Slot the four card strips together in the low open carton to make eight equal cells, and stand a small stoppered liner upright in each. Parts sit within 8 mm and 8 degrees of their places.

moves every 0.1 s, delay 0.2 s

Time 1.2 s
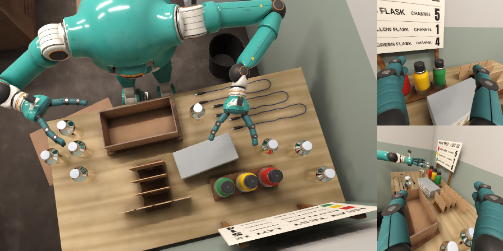C578 R411725304592516465469476408126t500425646i512574647m488574647e322776352 L543746292489507401401504511126t500575645i512426647m488426647e584748416

hold
R500496501e497494503 L501496500e497510500
R500488501499500500500e494483507 L501487501499499500500e493523500
R500479502e493473510 L501477501498499500500e489525498
R500474502499500500500e493467510 L501472501e486520495
R499471501e494465509 L501471501e485516492
R499474500500500500500e495467508 L501473500500500500500e484513490
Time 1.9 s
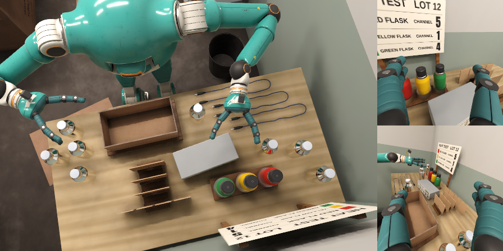C578 R411716305592515464469474408126t500425646i512574647m488574647e319764355 L543737293490505401401504511126t500575645i512426647m488426647e580757415

R500479500e497471509 L501479500e483511491
R500487499e499477511 L501489499501499500500e480511493
R500496497502500500500e500484512 L501498498502499500500e477513494
R501503496 L500504498502500500500e483513495
hold
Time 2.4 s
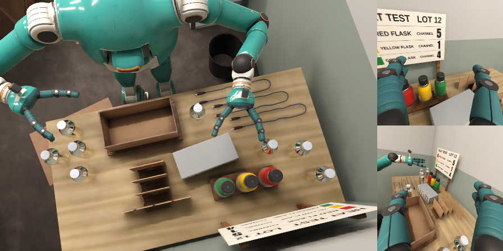C578 R411705305592515465469474408126t500425646i512574647m488574647e318751359 L543727292489505401401504511126t500575645i512426647m488426647e572763411

R500501500 L501502500
hold
hold
B500502499
B500507495
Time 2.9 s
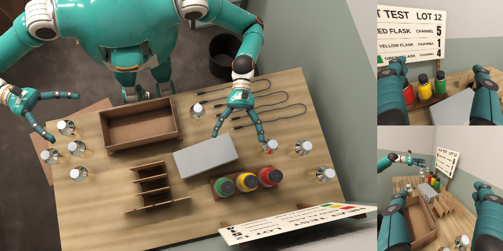C578 R411707304592516465469476408126t500425646i512574647m488574647e318750361 L543729292489507401401504511126t500575645i512426647m488426647e568766410

B500515490
B500522485
B500528481
B501531479
B501531480
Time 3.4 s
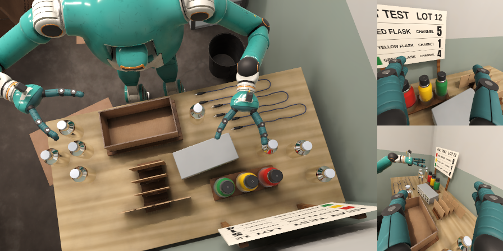C578 R415707306591516462466476409126t500425646i512574647m488574647e323750365 L546729290486507401401504515126t500575645i512426647m488426647e574766408

B501528481
B500524483
B500519487
B500512492
hold
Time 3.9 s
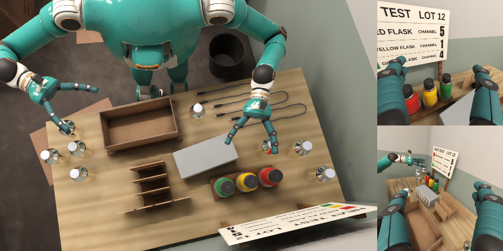C578 R424707310588516455459476412126t500425646i512574647m488574647e336750376 L553729284478507403402504522126t500575645i512426647m488426647e590766400

hold
hold
hold
hold
hold
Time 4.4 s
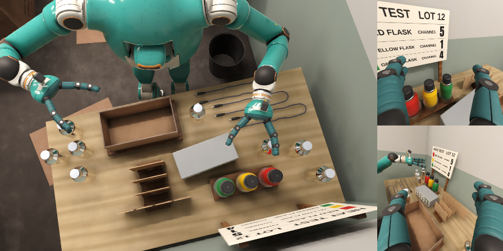C578 R425707311588516454459476412126t500425646i512574647m488574647e339750378 L553728283478507403403504523126t500575645i512426647m488426647e593766398

hold
hold
hold
L499498499499500498500
L497495497497501495500
L494492495494502491500
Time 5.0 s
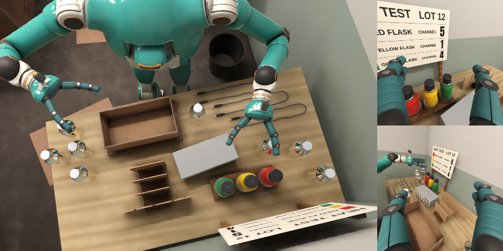C578 R425707311588516454459476412126t500425646i512574647m488574647e339750378 L554728283478507403403504523126t500575645i512426647m488426647e593766398

L492488493492502488500
L490485492489502484500
L487482491487503481500e503496486
L483480491485503478500e503495484
R500500500 L480477492483503475500e504492483
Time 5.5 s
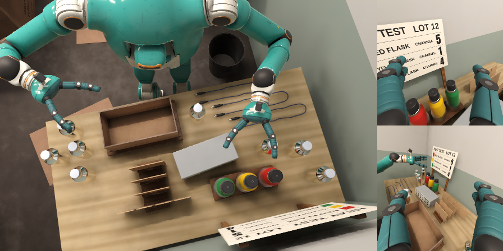C578 R425707311588516454459476412126t500425646i512574647m488574647e339750378 L550723280475499403406526524126t500575645i512426647m488426647e594764394

L478475493480503471500e505490481
L475475494477502469500e505488480
L470474496475502467500e505486479
L466473499472502464500e505484478
L463477502470501462500e505483477
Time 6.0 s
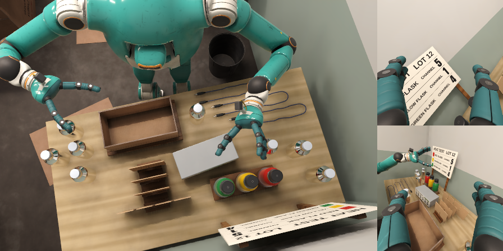C578 R425707311588516454459476412126t500425646i512574647m488574647e339750378 L537708276463477410438578505126t500575645i512426647m488426647e597758381

L460479506467500461500e505481477
L458481510463500460500e504478477
L456485514461501459500e504477478
L455491517458501459500
L455497521455502460500
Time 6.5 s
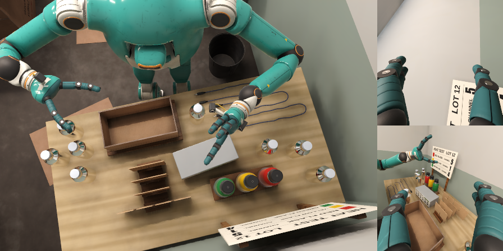C578 R425707311588516454459476412126t500425646i512574647m488574647e339750378 L517696279441461429498589454126t500575645i512426647m488426647e598750371

L455504524452503460500
L457510527450505461500
L461517528449507463500e499471479
L465523528447510464500e498469479
L472529526447513465500e496469480
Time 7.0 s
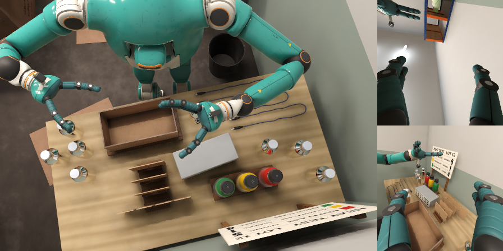C578 R425707311588516454459476412126t500425646i512574647m488574647e339750378 L489696294409474469534491406126t500575645i512426647m488426647e598734356

L480534522448515467500e495470482
L489538518449518468500e495470484
L498539512451519469500e495470486
L507537504455520471500e495470489
L514535499459521471500e494471491
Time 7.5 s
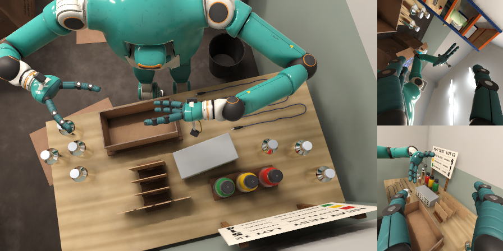C578 R425707311588516454459476412126t500425646i512574647m488574647e339750378 L477713306401516499486412454126t500575645i512426647m488426647e596721348

L520531494462521472500e494472493
L525528489467521473500e495475494
L528523487471520474500e495477495
L530516485474518475500e495477497
L530511485478516477500e496480499
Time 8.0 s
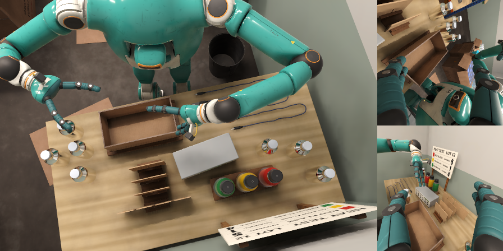C578 R425707311588516454459476412126t500425646i512574647m488574647e339750378 L488735304428570500438435544126t500575645i512426647m488426647e593704343

L529507486483515479500e496484499
L527504486486513481500e497486499
L524502488489511483500e498487500
L520500490491508486500e498490500
L515497492493506490500e499493501
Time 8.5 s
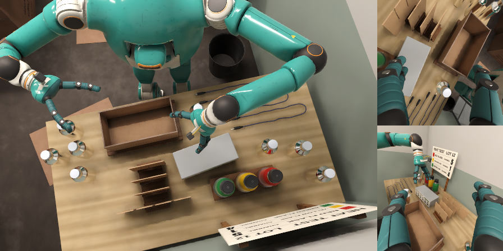C578 R425707311588516454459476412126t500425646i512574647m488574647e339750378 L503740297456589488438480576126t500575645i512426647m488426647e592696343

L510500495496504493500e499496500
L506499497498502496500e499496500
L502500499499501498500
hold
hold
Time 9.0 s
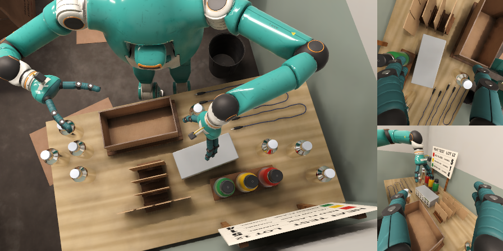C578 R425707311588516454459476412126t500425646i512574647m488574647e339750378 L511740293471594481445500584126t500575645i512426647m488426647e591693343

hold
hold
R500500499499500500500
R500499496498500501500
R501498493495501502500
R501497490492502502500e500497496
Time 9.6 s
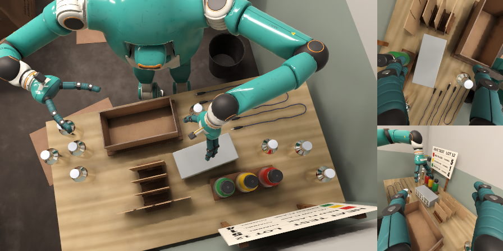C578 R425707310588515454459475412126t500425646i512574647m488574647e339750378 L511740293471594481446500584126t500575645i512426647m488426647e591693343

R501497486489502503500e500497495
R502496482487502505500e500496492
R502494479484503506500e501495490
R502494477481504507500e501495490
R503494475479504509500e501494488
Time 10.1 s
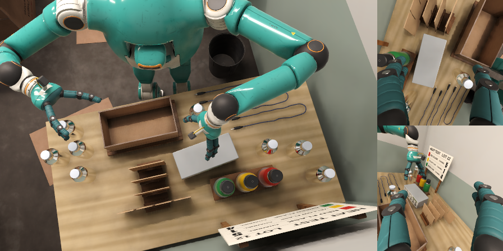C578 R426704303585512449458456421126t500425646i512574647m488574647e339749374 L511740293471594481446500584126t500575645i512426647m488426647e591693343

R503493473476505511500e501492486
R504491471473505512500e501491486
R504491470471506514500e501490485
R504490471469507517500e502488485
R505491471467507519500e502488485
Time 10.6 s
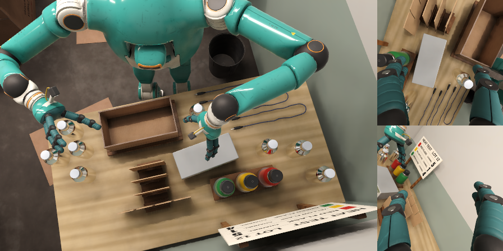C578 R427700287579502439466418453126t500425646i512574647m488574647e340745367 L511740293471594481446500584126t500575645i512426647m488426647e591693343

R506489472465507521500e502486484
R507490474463507523500e503486484
R509489476461508526500e503485484
R510489479459508528500e503483485
R511491482458508529500e503484486
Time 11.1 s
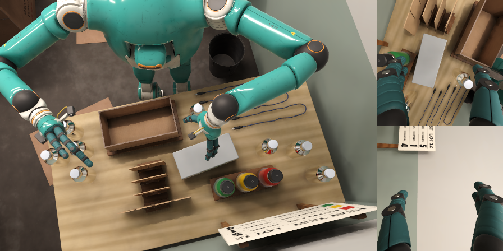C578 R430694272572489432503402520126t500425646i512574647m488574647e341737358 L511740293471594481446500584126t500575645i512426647m488426647e591693343

R512492485456508531500e503483487
R513494489454507533500
R515495494452507534500
R516497499449506535500
R518498504447504535500
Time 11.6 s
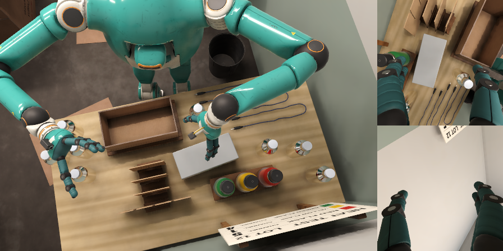C578 R437689263574475437554467577126t500425646i512574647m488574647e342727350 L511740293471594481446500584126t500575645i512426647m488426647e591692343

R519500509445502535500e504480490
R519505514444499534500e504480491
R518510517445495532500e505482491
R516516519448492531500e505483492
R513523519450490530500e505485493
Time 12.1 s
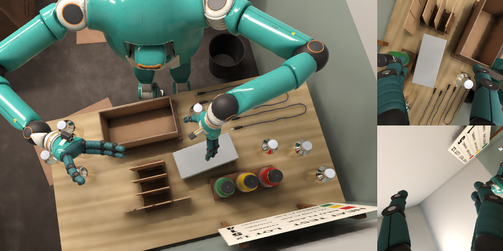C578 R448690268590475463541578548126t500425646i512574647m488574647e345717344 L511740293471594481446500584126t500575645i512426647m488426647e591693343

R509528517453488529500e506486493
R503532514457487528500e506486493
R497536510461486528500
R491538506464485528500
R485537501467484528500
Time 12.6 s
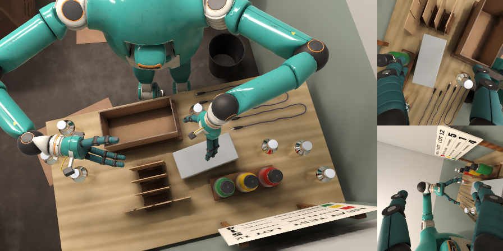C578 R453706278599511493487593465126t500425646i512574647m488574647e348709340 L511740293471594481446500584126t500575645i512426647m488426647e591692343

R480537498472484527500
R476534495475484526500
R472530493478485526500e505486496
R469525492482486525500e505485497
R468520491485487523500
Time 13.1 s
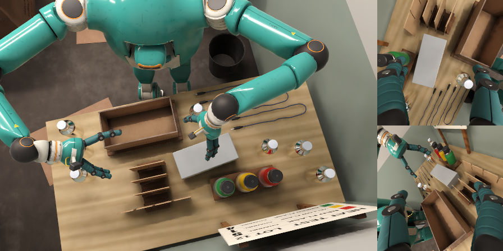C578 R442727278582558502470545416126t500425646i512574647m488574647e351704337 L511740293471594481446500584126t500575645i512426647m488426647e591693343

R469516490487489521500
R470514491490490519500
R473510492492491517500
R476507493493493515500
R479504495495494512500
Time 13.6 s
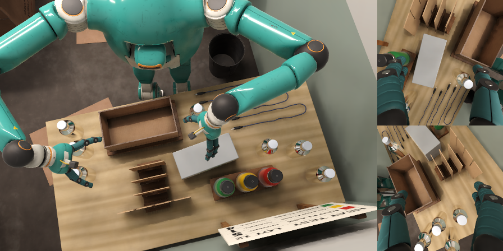C578 R424737273552585499479511403126t500425646i512574647m488574647e353698336 L511740293471594481446500584126t500575645i512426647m488426647e591693343

R482503496497495510500
R487502497498497507500
R493501498498498505500
R497500499
hold
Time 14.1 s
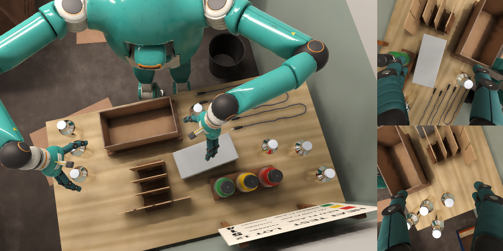C578 R414740270535594496487501401126t500425646i512574647m488574647e354696335 L511740293471594481446500584126t500575645i512426647m488426647e591693343

hold
L499501498t500499500i500501500m500501500
L495506490500502500500t500491500i500509500m500509500
L490513479499504501500t500488500i500512500m500512500
L485519469498505501500t500489500i500511500m500511500
L482522463497506501500t500492500i500511500m500511500
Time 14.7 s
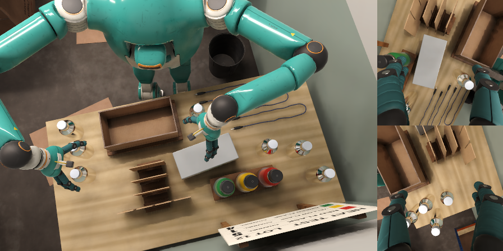C578 R413740270534594496488500401126t500425646i512574647m488574647e354696335 L510741291471594481446500584126t500572646i512429647m488429647e590693342

L480523461497507502500t500493500i500511500m500511500
L480522461497507502500t500494500i500511500m500511500
L481522462497506501500t500494500i500511500m500511500
L481523462497506501500t500494500i500511500m500511500
L481523461497507501500t500493500i500511500m500511500
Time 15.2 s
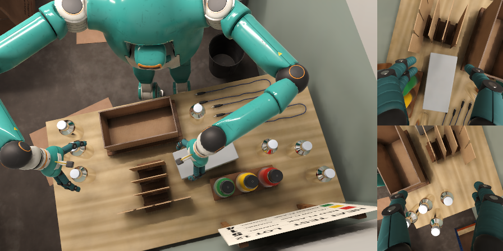C578 R413740270534594496488500401126t500425646i512574647m488574647e354696335 L500752271466592481457503590093t500557646i512447647m488447647e578703329

L481523461497507501500t500492500i500511500m500511500
L481523461497506502500t500491500i500512500m500512500
L481522463497506502500t500491500i500512500m500512500
L485517469497505501500t500491500i500512500m500512500
L489512478497503500500t500491500i500506500m500506500
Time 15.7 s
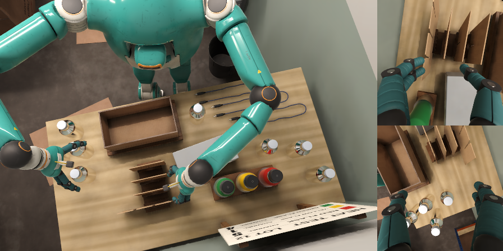C578 R413740270534594496488500401126t500425646i512574647m488574647e354696335 L489765249462591482468506595067t500547646i512463647m488463647e559713318

L494506488t500489500i500506500m500506500
Lt500488500
Lt500497499i500503499m500503499
L501500500500500500500t500491498i500508498m500508498
Lt500497499i500501499m500501499
